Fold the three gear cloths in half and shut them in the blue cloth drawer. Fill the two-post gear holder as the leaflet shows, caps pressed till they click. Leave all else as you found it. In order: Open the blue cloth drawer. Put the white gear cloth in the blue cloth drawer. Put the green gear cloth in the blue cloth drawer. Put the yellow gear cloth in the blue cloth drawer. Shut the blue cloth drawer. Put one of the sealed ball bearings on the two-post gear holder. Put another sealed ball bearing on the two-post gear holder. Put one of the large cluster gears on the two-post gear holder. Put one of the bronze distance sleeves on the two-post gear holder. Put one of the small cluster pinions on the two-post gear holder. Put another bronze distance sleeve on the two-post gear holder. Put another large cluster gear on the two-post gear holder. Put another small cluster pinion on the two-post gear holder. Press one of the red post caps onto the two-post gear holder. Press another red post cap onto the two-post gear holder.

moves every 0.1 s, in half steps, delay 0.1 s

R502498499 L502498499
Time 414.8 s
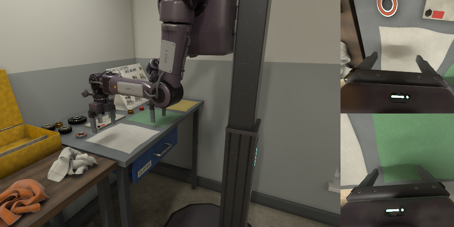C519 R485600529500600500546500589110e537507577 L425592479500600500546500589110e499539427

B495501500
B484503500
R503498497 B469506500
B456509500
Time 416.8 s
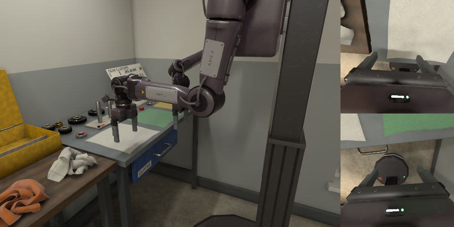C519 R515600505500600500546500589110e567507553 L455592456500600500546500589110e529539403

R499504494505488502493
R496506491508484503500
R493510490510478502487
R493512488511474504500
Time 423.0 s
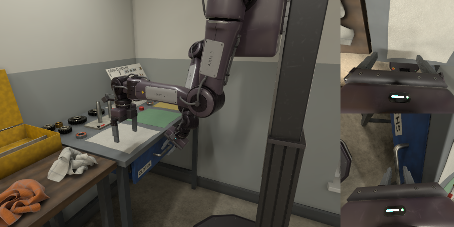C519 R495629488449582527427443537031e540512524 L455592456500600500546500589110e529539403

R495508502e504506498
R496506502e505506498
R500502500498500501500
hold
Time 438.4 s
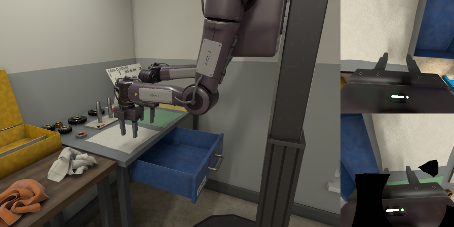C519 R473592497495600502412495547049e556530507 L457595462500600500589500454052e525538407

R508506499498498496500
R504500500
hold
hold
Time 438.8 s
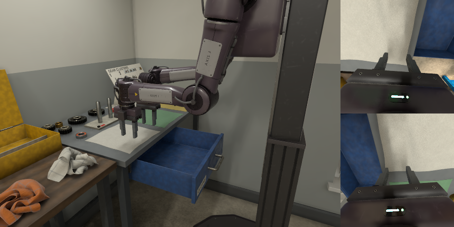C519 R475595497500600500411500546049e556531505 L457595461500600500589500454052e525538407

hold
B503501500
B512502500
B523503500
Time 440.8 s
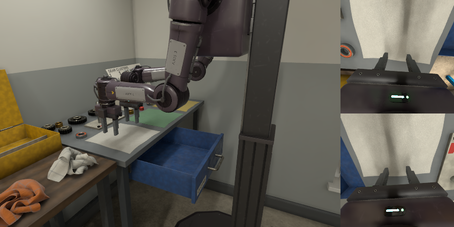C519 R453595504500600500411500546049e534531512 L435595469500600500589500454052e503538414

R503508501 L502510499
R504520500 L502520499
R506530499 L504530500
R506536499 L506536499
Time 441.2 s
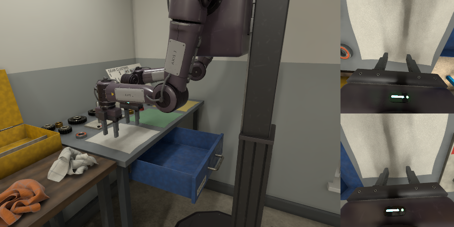C519 R453598504500600500411500546049e534531514 L435598469500600500589500454052e503538413

R506532499 L506532499
R504522500 L504522500
R504512500 L502510499
hold
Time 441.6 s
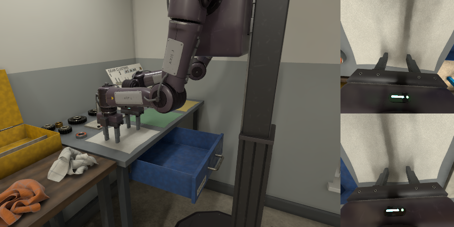C519 R454605504500600500411500546049e534530517 L435605469500600500589500454052e501538411

L503498501
hold
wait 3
L504496500
hold
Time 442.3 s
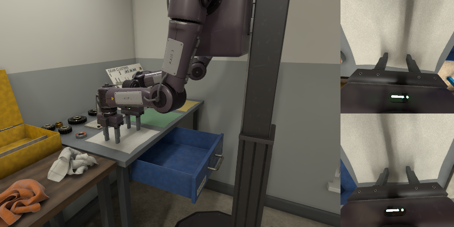C519 R454605504500600500411500546049e535530517 L435605469500600500589500454052e501538410

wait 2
L502500499
R502502499 L502502499
L502504499
R503502501 L502504499
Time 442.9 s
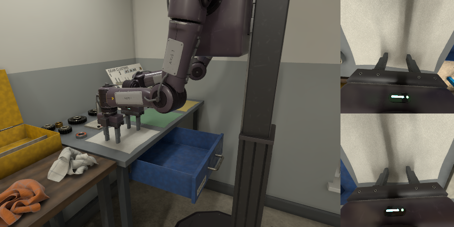C519 R454605504500600500411500546049e535530517 L436605469500600500589500454052e501538410

hold
R502502499 L503500501
L503500501
R502502499 L502502499
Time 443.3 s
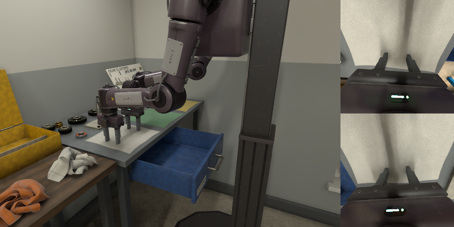C519 R454606504500600500411500546049e534530518 L436606469500600500589500454052e500538410

L502502499500502500497
hold
R502504499500500500494 L502504499500500500490
L502504499500500500490
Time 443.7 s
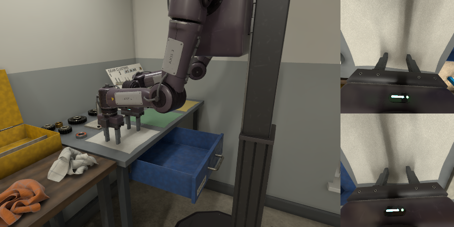C519 R454606504500600500411500546049e534530518 L436606469500600500589500454051e500538410

hold
L500502500
hold
R503502501 L502504499500500500503
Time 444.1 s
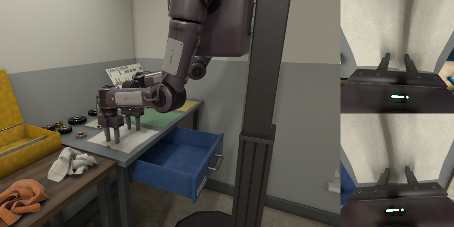C519 R454606504500600500411500545043e534530517 L436606469500600500589500454041e500538410

R503502501500500500493 L502504499500500500496
hold
R502504499 L502502499
hold
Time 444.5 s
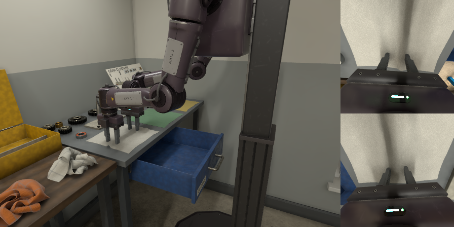C519 R454606504500600500411500545037e534530517 L436606469500600500589500454044e500538410

L502504499500500500492
hold
R503502501500502500493 L502504499500500500494
hold
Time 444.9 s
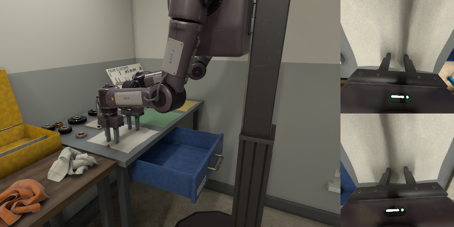C519 R454606504500600500411500546037e534530517 L436606469500600500589500454031e500538410

R502504499
R502504499500500500504 L502502499
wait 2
R503504501500500500493 L502504499500500500493
hold
R503502501
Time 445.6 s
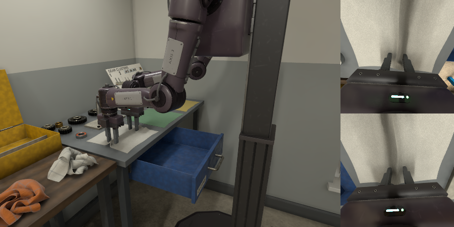C519 R454606504500600500411500546031e534530517 L436606469500600500589500454031e500538410

R503502501500500500504
R503504501
hold
R504504500500500500494 L504502498500500500493
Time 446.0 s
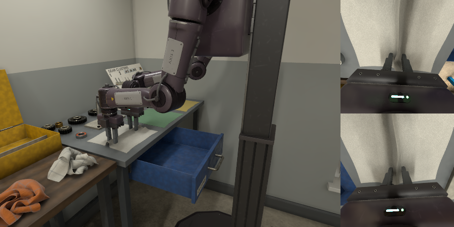C519 R454606504500600500411500546024e534530517 L436606469500600500589500454024e500538410

L504504498
R504504500500500500493
R503504501500500500504
R503504501500500500504
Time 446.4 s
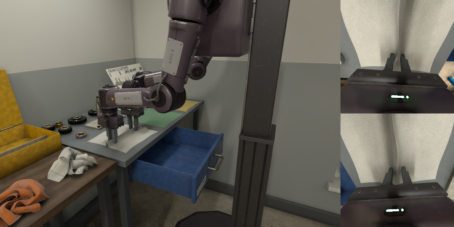C519 R454606504500600500411500546018e534530518 L436606469500600500589500454018e500538410

hold
R503504501500500500504 L502504499500500500494
hold
hold
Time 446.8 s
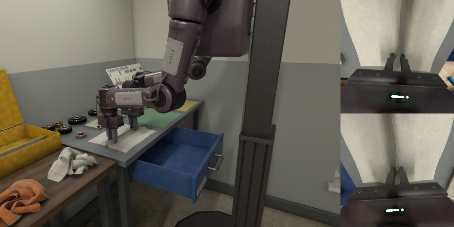C519 R454606504500600500411500546013e534530518 L436606469500600500589500454018e500538410

hold
L502506499
hold
R503504501500500500492 L502504499500500500495
hold
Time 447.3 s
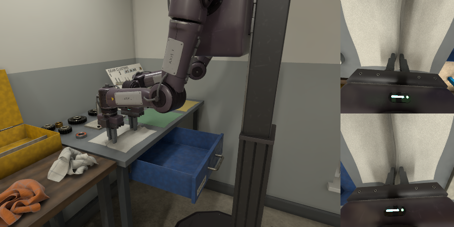C519 R454606504500600500411500546012e534530518 L436606469500600500589500454007e500538410

hold
hold
R502498499500500500505 L502500499
hold
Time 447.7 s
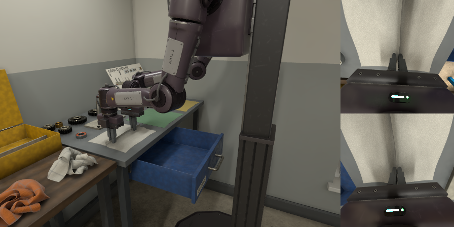C519 R454606504500600500411500546002e534530518 L436606469500600500589500454006e500538410

L502500499500500500503
hold
R503500501500500500497
L502500499500500500495
hold
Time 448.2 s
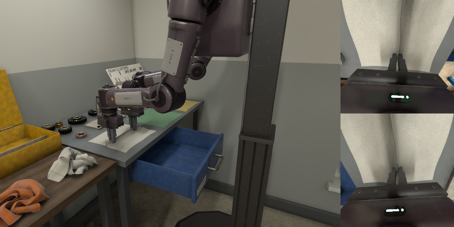C519 R454606504500600500411500545007e534530517 L436606469500600500589500454006e500538410

hold
hold
hold
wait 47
Re491494508
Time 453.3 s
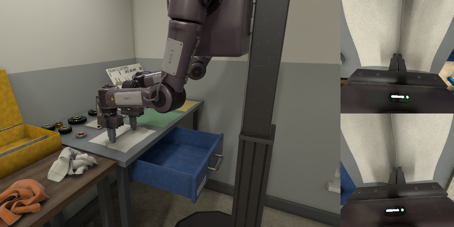C519 R454606504500600500411500546002e534530517 L435606469500600500589500454002e500538410

R502500499e480484520
Re473476527
Re470472531
Re470470531
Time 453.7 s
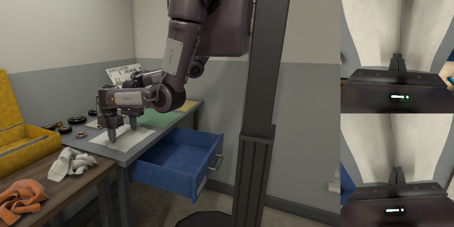C519 R454606504500600500411500546002e531527521 L436606469500600500589500454002e500538410

Re471470528
Re470468526
Re471468524
Re472466521
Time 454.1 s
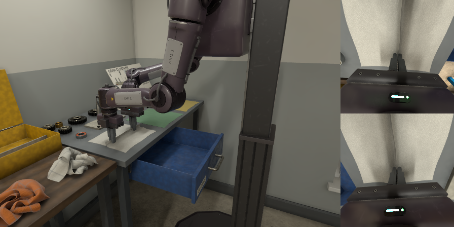C519 R454606504500600500411500546002e525521527 L436606469500600500589500454002e500538410

Re471466519
Re472466516
Re473464514
Re474464511
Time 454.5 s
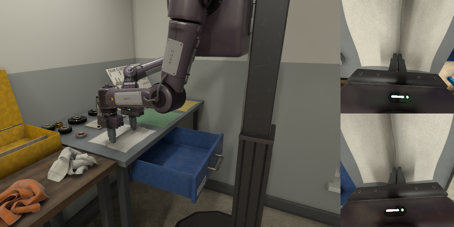C519 R454606504500600500411500546002e520514532 L436606469500600500589500454002e500538410

Re473464507
Re474462505
Re475462502
Re474462500
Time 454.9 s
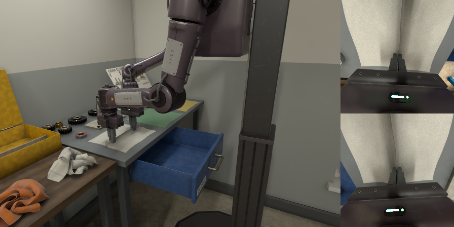C519 R454606504500600500411500546002e514506535 L436606469500600500589500454002e500538410

Re475462498
Re475462493
Re476462491
Re476462489
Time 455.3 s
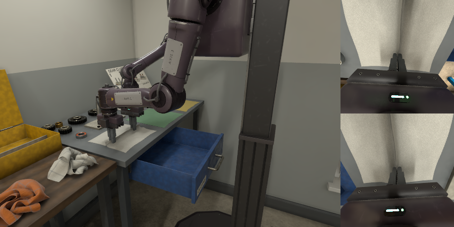C519 R454606504500600500411500546002e509498535 L436606469500600500589500454002e500538410

R502494499e481468491 L502494499
R502486499e490478498 L502486499
R504474498 L502474499
R504462500 L503462501
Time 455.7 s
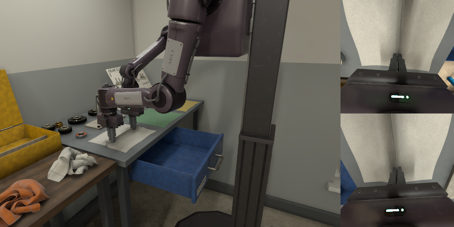C519 R453605504500600500411500546002e505491535 L435605469500600500589500454002e501538411

R504454500 L503454501
R502448499 L503448501
R502446499 L502446499
R502446499 L502446499
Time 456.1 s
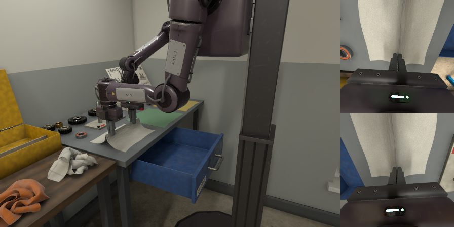C519 R454595504500600500411500546002e506485539 L436595469500600501589500454002e504538414

R504448498 L504448498
R508450499 L507450497498500501500
R513454499 L512456497
R521462498 L519462498
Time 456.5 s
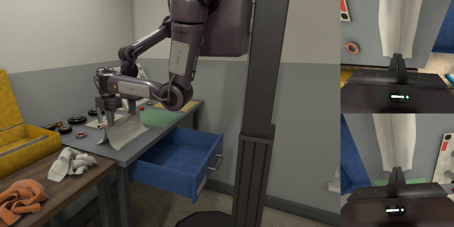C519 R454584504500600500411500546002e507479543 L436584469500600500589500454002e508538419

R529470496 L529470496e522502501
R537478495e511484519 L537476495e528504488
R544482496e511480519 L545484493e529506481
R551488493e513484520 L550490494e532504479
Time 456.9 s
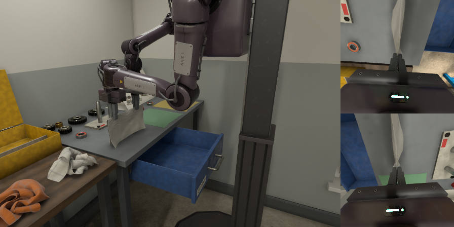C519 R460577504500600500411500546002e509476548 L442577468500600500589500454002e513538419

R550494494e515494520 L548492494
R541496495e513498516 L541494495
R533496496e509498511 L533496496
R524496496 L523496497
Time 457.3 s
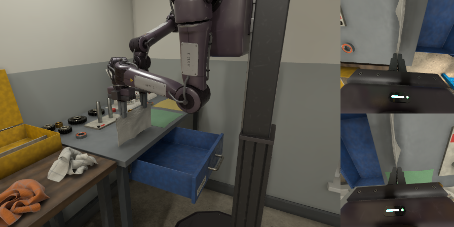C519 R470575502500600500411500546002e512473553 L452575467500600500589500454002e521539415

R514498496 L514498496
R506498498 L506498498
hold
hold
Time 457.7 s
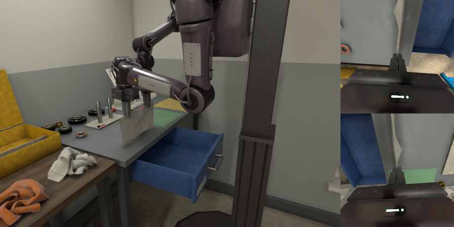C519 R473575502500600500411500546002e514473554 L455575467500600500589500454002e523539414

hold
hold
L503500497
hold
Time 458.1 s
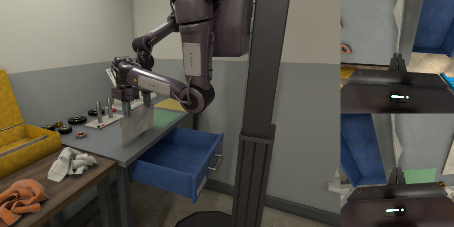C519 R473575502500600500411500546002e514473554 L455575467500600500589500454002e523539414

hold
hold
hold
hold
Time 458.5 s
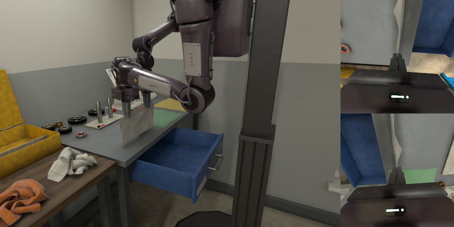C519 R473575502500600500411500546002e513473554 L455575466500600500589500454002e524539414

hold
hold
R511500500 L509498500
R519500503 L518500501
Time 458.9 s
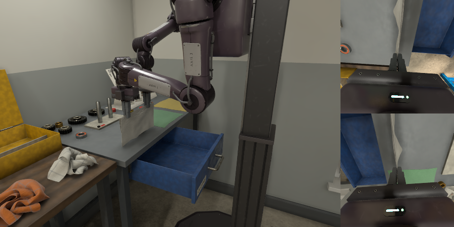C519 R473575502500600500411500546002e513473554 L455575466500600500589500454002e524539414

R528498503 L527500501
R535498505 L534500503
R541500504 L539498505
R545500504 L544500505
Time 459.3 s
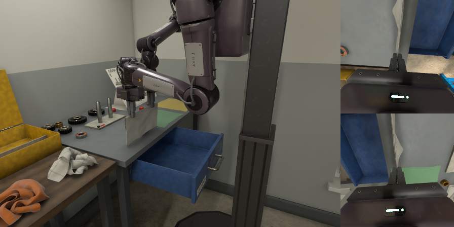C519 R479575503500600500411500546002e516473557 L461575467500600500589500454002e526539412

R545500504500502500500 L545500504
R544500505 L545500504
R544500505 L544500505
R544500505502500499500 L544500505
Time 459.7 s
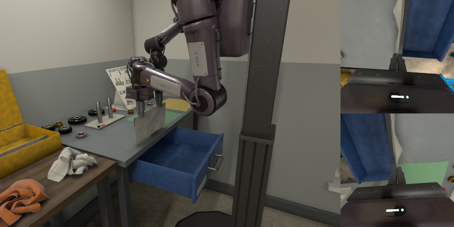C519 R489575504500600500411500546002e521474561 L471575469500600500589500454002e531539407

R545502504 L543502503
R544502505e517494514 L543502503
R539504505e516496513 L540506502
R534510503 L534510503
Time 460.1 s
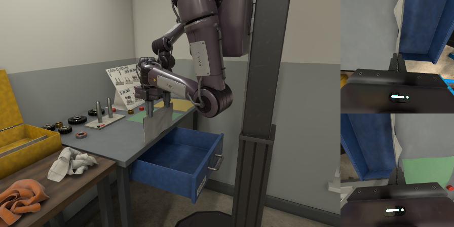C519 R498576506500600500411500546002e525474564 L480576470500600500589500454002e534538402

R529518501 L525518502
R520524502 L518524501
R513530501 L513530501
R506536499 L508536499
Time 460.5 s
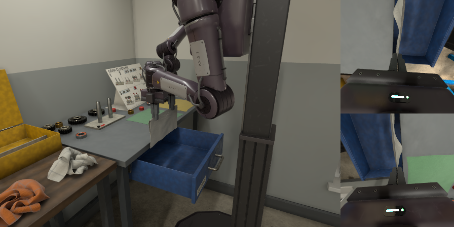C519 R504580506500600500411500546002e528476566 L485580471500600500589500454002e533538398

R504540498 L502540499
R502542499 L501542497
R502542499 L501542497
R502542499 L501542497
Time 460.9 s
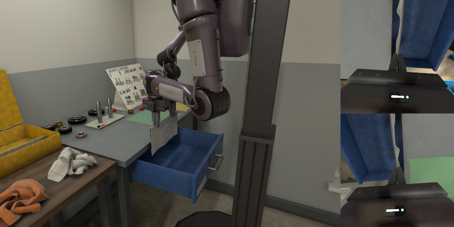C519 R504590506500600500411500546002e528481565 L486590471500600500589500454002e530538395

R502542499 L499542498
R502540499e493518490 L501542497
R502540499e493516490 L503542497
R506542498 L503542497
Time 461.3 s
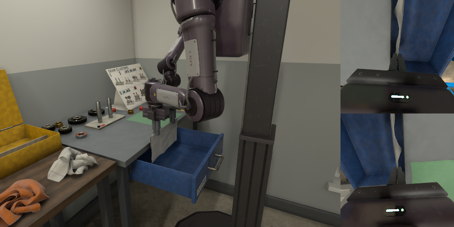C519 R504599506500600500411500546002e528486563 L486599471500600500589500454002e525539392

R508540494 L506538493
R512536493 L511536491
R517534493 L518534490
R522532490 L521534489
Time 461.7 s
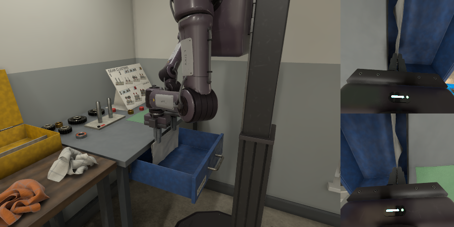C519 R506608505500600500411500546002e527491560 L487608470500600500589500454002e520538389

R525530487 L524532485
R527530486 L528530484
R530530485e522534495 L530528483
R529530485 L528528484
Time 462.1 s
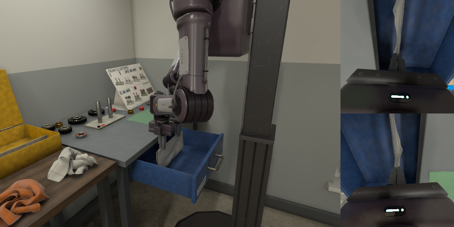C519 R511615503500600500411500546002e528496558 L493615467500600500589500454002e517537385

R529530485 L529530485
R530528485 L529530485
R529528485e518528492 L528530484
R529530485e526532495 L530528483
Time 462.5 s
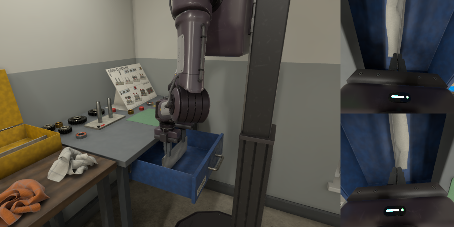C519 R517622499500600500411500546002e532503556 L499622464500600500589500454002e514536381

R530530485 L530528485
R529528485 L530530485
R529528485 L528530484
R529530485e519524489 L528530484
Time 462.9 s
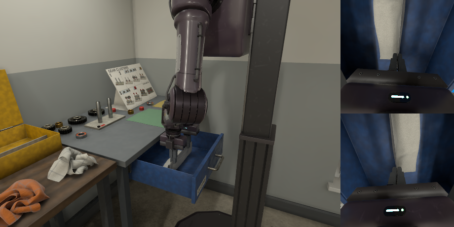C519 R523629496500600500411500546002e536509554 L505629460500600500589500454002e512536380

R529530485e528528490 L529528485
R529528487 L529528485
R526524489 L525524487
R519520489 L519520489
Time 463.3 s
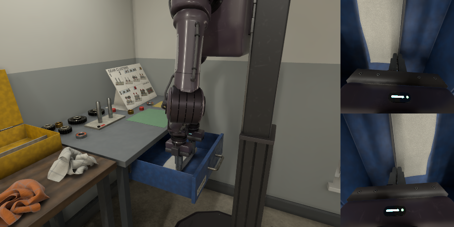C519 R529635493500600500411500546002e540515552 L511635458500600500589500454002e511536379

R514514492 L514516492
R510510493 L510510493
hold
hold
